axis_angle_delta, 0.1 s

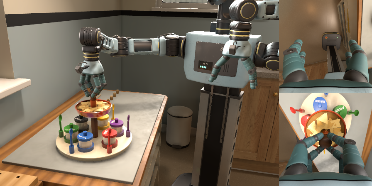R 545 -358 230, 0 0 -100, 11 -99 0, 8, tips 19 -12 130, 19 12 130, -19 8 129, -19 -10 130. L 411 140 335, 0 0 -100, 0 -100 0, 112, tips 19 66 131, 19 -66 131, -19 -66 131, -19 66 131. Base. Camera 1254 290 561, -81 -49 -33, -52 85 2

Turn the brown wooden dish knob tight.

right position: 0.1 0.0 0.0; rotation: 0.00 0.00 -1.00 35.0; gripper: 0.0; thumb: -0.1 1.2 -0.6; index: 0.0 -2.0 -1.0; middle: 0.0 -1.5 -0.8; ring: 0.0 1.8 -1.0
left position: 0.0 0.0 0.0
base: 0.0 0.0 0.0
